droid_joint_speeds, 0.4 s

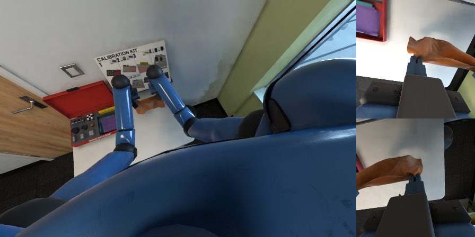R joints -17 22 96 -3 -110 15, 562 -83 278, 15 -1 -99, 0 -100 1, 3. L joints -17 23 95 -3 -110 16, 563 79 277, 14 1 -99, 0 -100 -1, 3. Torso joints 839. Base. Head -22 66. Camera 86 -22 942, 38 -15 -91, -37 -93 0

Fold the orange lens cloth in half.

[0.00, 0.00, 0.00, 0.00, 0.00, 0.00, 0.96, 0.00, 0.00, 0.00, 0.00, 0.00, 0.00, 0.96, 0.000, 0.000, 0.000, 0.000, 0.00, 0.00]
